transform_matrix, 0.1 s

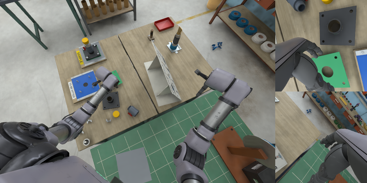R 621 -128 317, -13 -4 -99, 94 -33 -11, 96, tips 15 -12 123, 26 105 124, 5 106 125, -16 106 122, -40 102 103. L 409 429 111, 24 64 -73, -2 75 66, 86, tips 15 4 124, 25 -98 125, 5 -97 125, -11 -40 66, -27 -38 60. Base. Camera 206 32 924, 30 21 -93, 57 -82 0
right matrix: 0.319 0.939 -0.127 0.621 0.945 -0.326 -0.037 -0.128 -0.076 -0.108 -0.991 0.317; gripper: 0.096; thumb: 0.015 -0.012 0.123; index: 0.026 0.105 0.124; middle: 0.005 0.106 0.125; ring: -0.016 0.106 0.122; little: -0.040 0.102 0.103
left matrix: -0.970 -0.024 0.242 0.409 0.142 0.752 0.643 0.429 -0.198 0.658 -0.726 0.111; gripper: 0.086; thumb: 0.015 0.004 0.124; index: 0.025 -0.098 0.125; middle: 0.005 -0.097 0.125; ring: -0.011 -0.040 0.066; little: -0.027 -0.038 0.060
base: 0.000 0.000 0.000

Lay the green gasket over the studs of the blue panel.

right matrix: 0.319 0.939 -0.127 0.621 0.945 -0.326 -0.036 -0.128 -0.075 -0.109 -0.991 0.317
left matrix: -0.952 0.128 0.279 0.418 0.283 0.715 0.639 0.424 -0.118 0.688 -0.716 0.105; ring: -0.011 -0.041 0.066; little: -0.027 -0.038 0.059
